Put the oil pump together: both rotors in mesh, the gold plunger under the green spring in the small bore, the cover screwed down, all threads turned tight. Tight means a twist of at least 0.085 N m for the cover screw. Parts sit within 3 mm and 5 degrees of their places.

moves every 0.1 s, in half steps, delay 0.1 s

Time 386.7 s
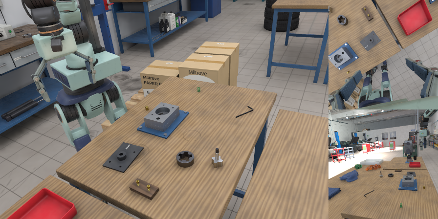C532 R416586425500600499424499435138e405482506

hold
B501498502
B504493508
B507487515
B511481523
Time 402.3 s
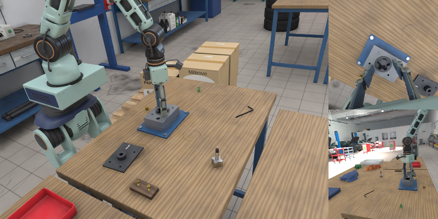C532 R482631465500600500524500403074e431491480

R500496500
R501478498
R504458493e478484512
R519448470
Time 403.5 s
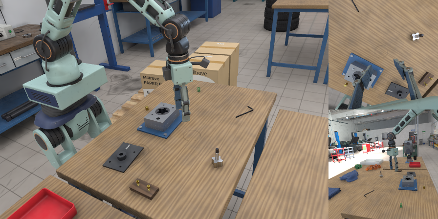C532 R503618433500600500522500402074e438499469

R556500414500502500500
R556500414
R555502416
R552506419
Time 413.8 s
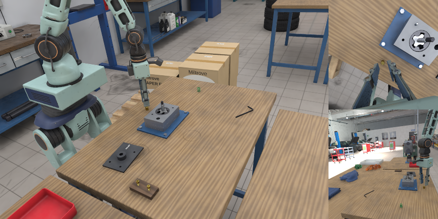C532 R464636491500600500525500403031e425487490

R500514500500500500497
R500528500
R502528501
R502516501
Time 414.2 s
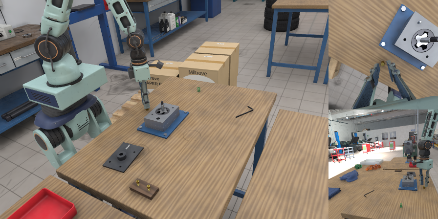C532 R464640491500600500525500403028e429489490

R499506502
R500504500
hold
R500500500
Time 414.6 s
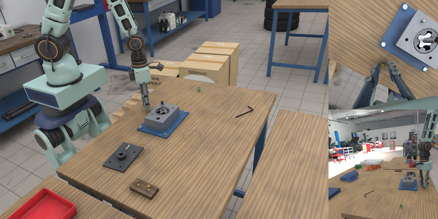C532 R464642491500600500525500403028e431490491

hold
hold
R500500500500500500480
hold
hold
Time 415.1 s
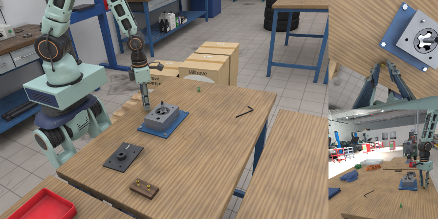C532 R464641491500600500525500403028e431490491

hold
hold
hold
R500496500
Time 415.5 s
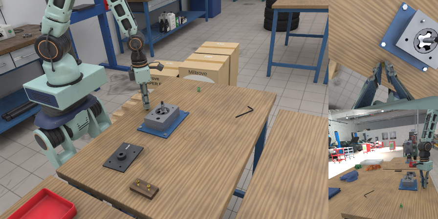C532 R464641491500600500525500403013e431490491

R500476500
R501452498
R503426490500498500500
R509414477
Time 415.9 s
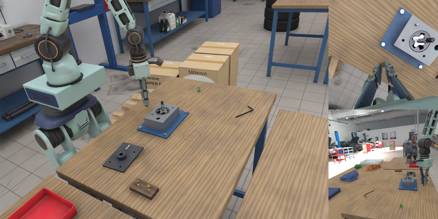C532 R464634490500600500525500403013e426487490

R519430449502498501500
R531458420501496502500
R538482403499496502500e517508476
R539496401
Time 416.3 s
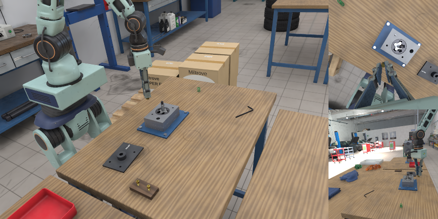C532 R470621474499600501527501404013e416483485

R536504402498498499500
R535508408498496499500
R527518429
R518524453
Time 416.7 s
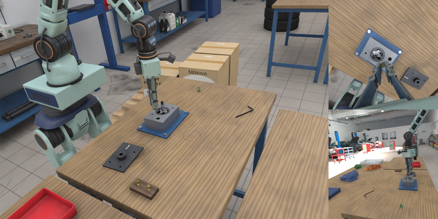C532 R477622457499600500529501404013e422486479

R509522476499500498500
R505516491
R500508500
R499504502
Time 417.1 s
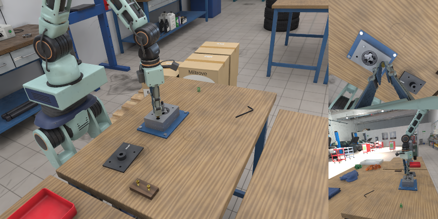C532 R479626452500600500529500404013e427489475

hold
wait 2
R500502500
R500504500
R500506500
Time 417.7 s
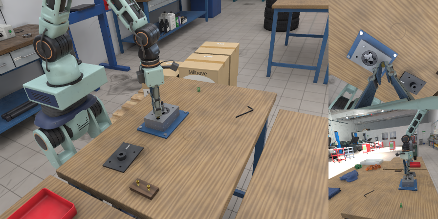C532 R479627452500600500529500404013e427490475

R500506500
R499506502
R499508502
R500508500
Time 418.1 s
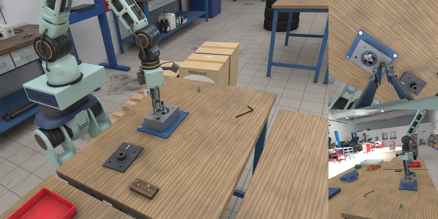C532 R479628452500600500529500404013e428490475

R500508500
R500508500
R500508500
hold
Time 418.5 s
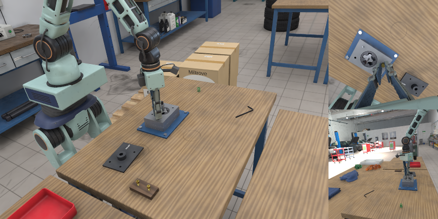C532 R479630452500600500529500404013e429491474

R500502500
hold
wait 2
R500500500500500500515
hold
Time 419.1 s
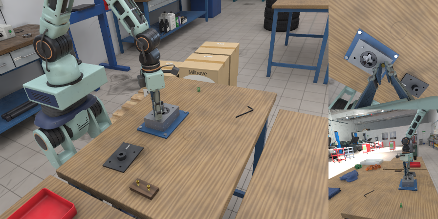C532 R479631452500600500529500404013e430491474

hold
hold
R500488500
R500466500
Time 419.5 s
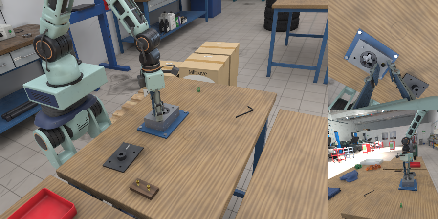C532 R479631452500600500529500404028e430491474

R506444508
R514430523
R531440544
R545466567
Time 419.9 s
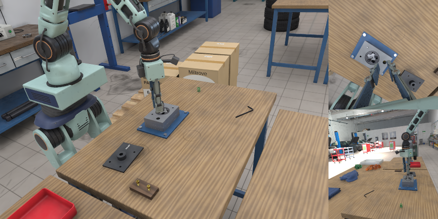C532 R481618455501600500529500404028e422486479

R555490582
R557500585
R557500585
R557500585
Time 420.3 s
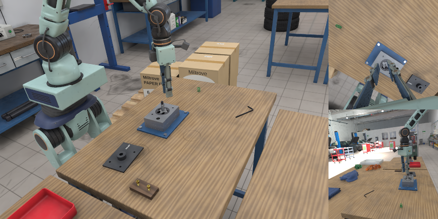C532 R491615471500600500529500404028e426488484

R556500587
R555502584
R557502585
R559500585
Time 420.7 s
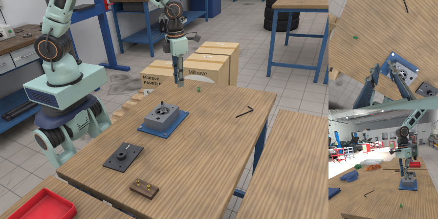C532 R503615490500600500529500404028e434492490

R557500585
R556500587
R555508582e540538543
R552522579
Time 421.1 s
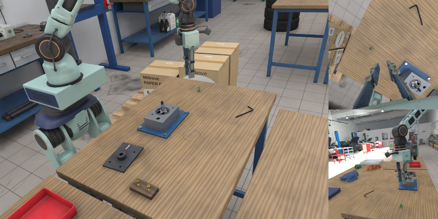C532 R516615509500600500529500404028e443499498

R539546559
R522570531
R509574511
R503560503
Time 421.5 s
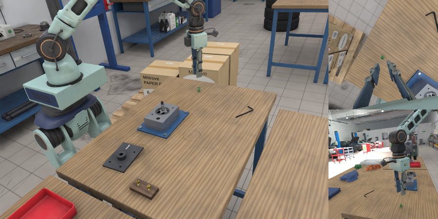C532 R525625522499600500529500404028e452509506

R500542500
R499524498
R499512498500500500500
hold
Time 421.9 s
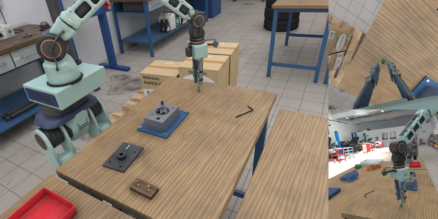C532 R525635522500600500529500404028e455514506

R500502500
hold
hold
R502516501
R504528501
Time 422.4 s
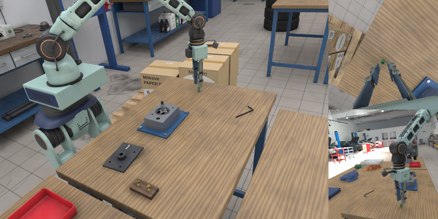C532 R525636522500600500529500404028e456515506

R504528501
R502516501
R500508500
hold
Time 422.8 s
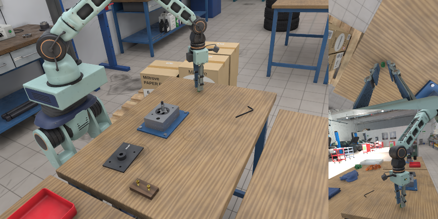C532 R526640522500600500529500404028e458517507

R500502500
hold
hold
R500500500500500500481
hold
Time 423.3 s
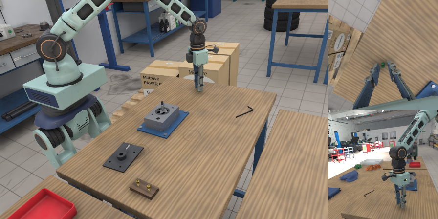C532 R526641522500600500529500404028e458518507

hold
hold
hold
hold
R500488500500500500496
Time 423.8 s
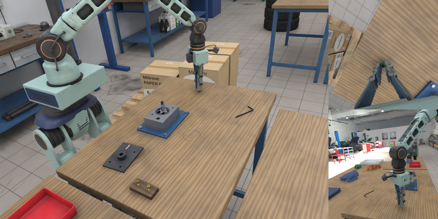C532 R526641522500600500529500404013e458518507

R500466500500500500504
R500438500
R500414500
R493406490
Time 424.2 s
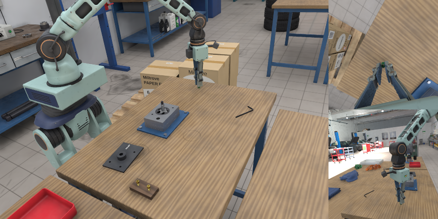C532 R526631522500600500529500404013e453511506

R479408471
R465430448
R452458428
R445482418
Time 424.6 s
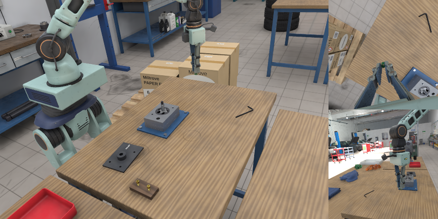C532 R521615516501600500529500404013e446502502

R444494413
R442498413
R442500413
R442500413
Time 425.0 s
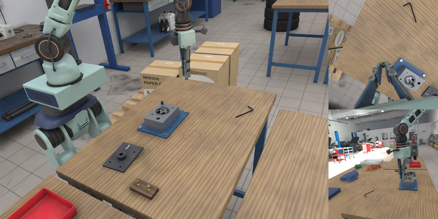C532 R509612498500600500529500404013e436493493

R442500413
R440500412
R442500413
R442502413
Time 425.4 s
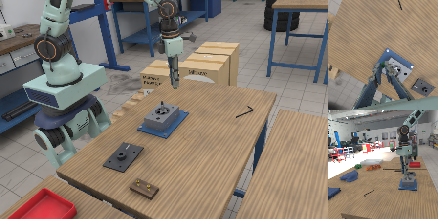C532 R496612478500600500529500404013e427488486

R443504415
R446516420
R452536428
R465550448e516512480
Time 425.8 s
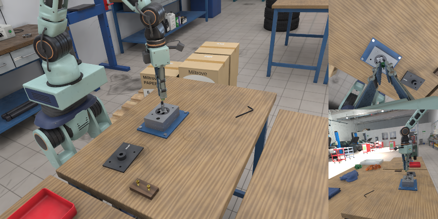C532 R483614459500600500529500404013e421486480

R484550475e526516489
R494540492
R498526499
R500514500
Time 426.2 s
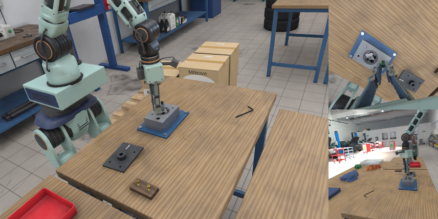C532 R478625452499600500529500404013e426489476

R502506501
R502502501
hold
hold
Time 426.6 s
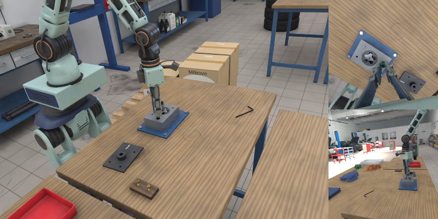C532 R479626452500600500529500404013e427489476

R500502500
R500504500
R500506500
R500506500
R500506500
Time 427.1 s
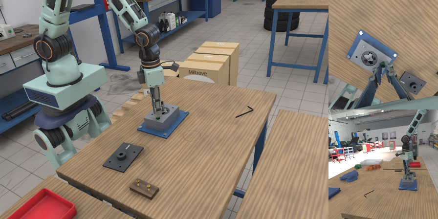C532 R479627452500600500529500404013e428490475

R500508500
R500510500
R500500500
hold
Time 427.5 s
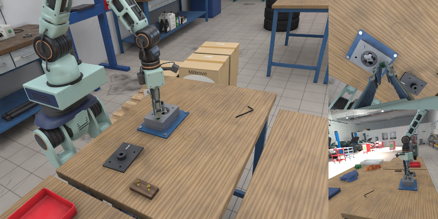C532 R479628452500600500529500404013e428490475

hold
hold
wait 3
R500494500501500496500
R500488500502500492500
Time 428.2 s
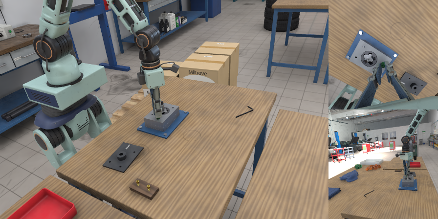C532 R479628452500600500529500404013e428490475

R498490499503500490500
R498496499502500492500
hold
R500500500501498498500
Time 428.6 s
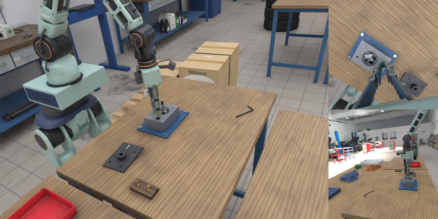C532 R478626452506600501529500404013e424488474

R500500500
hold
hold
R500502500
R498504499
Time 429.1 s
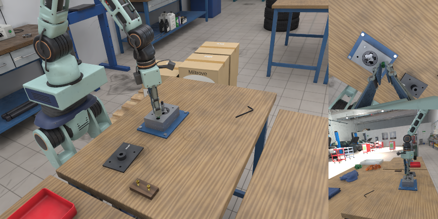C532 R478626452507600502530500405013e424488474

R498504499
R498504499
R500506500
R500508500
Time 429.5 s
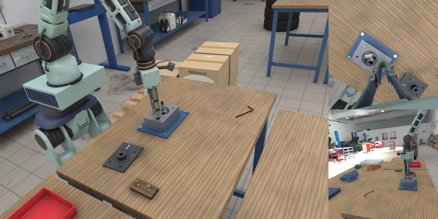C532 R478627452507600502530500405013e424488473

R500508500
R500508500
R500508500
R500508500
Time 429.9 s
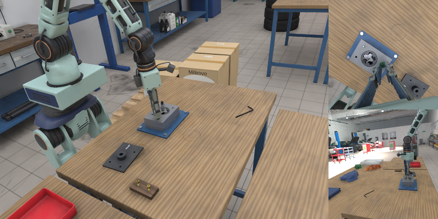C532 R478629452506600502530500405013e425489473

R500506500
R500504500
hold
hold
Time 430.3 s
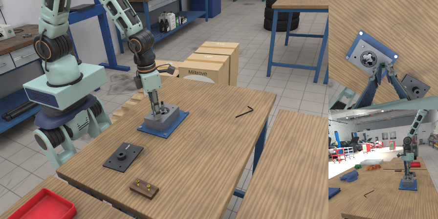C532 R478630452507600502530500405013e426490472

hold
R500500500500500500531
hold
hold
hold
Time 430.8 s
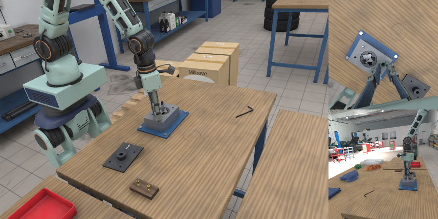C532 R478630452507600502530500405026e426490472

hold
hold
R495490495
R487476486500494500500
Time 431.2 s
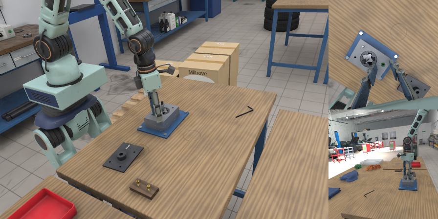C532 R478630452506600502530500405044e426490472

R472470467499488502500
R452478441499484502500
R438490424501480502500
R434496419499478504500
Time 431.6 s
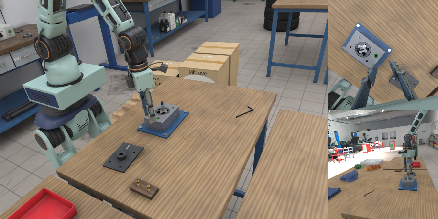C532 R470625442505600502539500408044e420487470

R434500419497478503500
R435502421497478503500
R437508422499478504500
R440520425499480504500
